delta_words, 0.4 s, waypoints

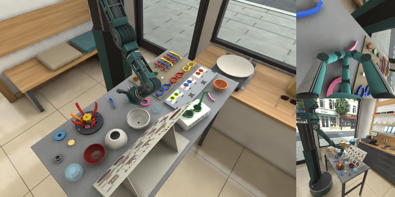R -84 741 672, -26 69 67, 68 -36 64, 3, tips 0 -11 151, 7 4 152, -9 5 152. Base. Camera 759, 1 75 66, 100 -1 0

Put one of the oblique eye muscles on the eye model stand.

R up 16 tipaway 0 close 3t500505498i493496496m508495496 B500500500
